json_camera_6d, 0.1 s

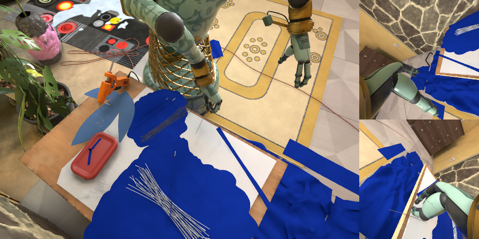R 115 -36 906, -13 64 76, 70 60 -38, 2, tips 13 28 103, 14 49 104, 5 37 62. L 326 -140 708, 0 54 84, -31 -80 51, 81, tips 13 10 103, 18 -89 104, 3 -89 105. Camera 785, 0 -54 -84
{"right": {"position": [0.115, -0.036, 0.906], "rotation": [0.698, -0.486, 0.526, 0.705, 0.598, -0.383], "gripper": 0.002, "thumb": [0.013, 0.028, 0.103], "index": [0.014, 0.049, 0.104], "middle": [0.005, 0.037, 0.062]}, "left": {"position": [0.326, -0.140, 0.708], "rotation": [-0.951, 0.259, -0.170, -0.310, -0.801, 0.512], "gripper": 0.081, "thumb": [0.013, 0.010, 0.103], "index": [0.018, -0.089, 0.104], "middle": [0.003, -0.089, 0.105]}}

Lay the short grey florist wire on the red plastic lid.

{"right": {"position": [0.115, -0.036, 0.906], "rotation": [0.699, -0.486, 0.525, 0.704, 0.598, -0.383], "gripper": 0.010, "thumb": [0.012, 0.023, 0.104], "index": [0.013, 0.056, 0.105], "middle": [0.005, 0.037, 0.063]}, "left": {"position": [0.327, -0.140, 0.708], "rotation": [-0.951, 0.259, -0.171, -0.310, -0.801, 0.513], "gripper": 0.081, "thumb": [0.013, 0.010, 0.103], "index": [0.018, -0.089, 0.104], "middle": [0.003, -0.089, 0.105]}}
